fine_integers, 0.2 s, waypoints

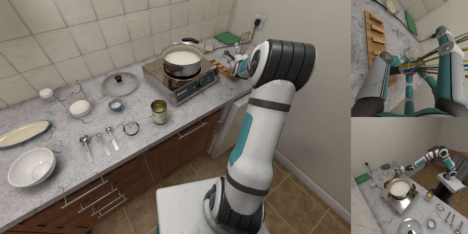R 767 -348 128, 84 -42 -34, -41 -90 11, 35, tips 0 -25 146, 88 -30 146, 15 21 146, -16 21 147, -89 -29 145. Base. Camera 16 172 642, 61 -11 -79, -18 -98 0
76733,-34819,12789,22932,-4018,15664,3523,0,-2457,14553,8842,-3023,14553,1495,2087,14639,-1596,2129,14698,-8864,-2907,14471,0,0,0

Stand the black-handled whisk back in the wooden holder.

76745,-34840,12732,22941,-4018,15660,4033,0,-2904,14552,9456,-3122,14251,1696,2436,14536,-1850,2478,14599,-9414,-3107,14221,1,-12,0
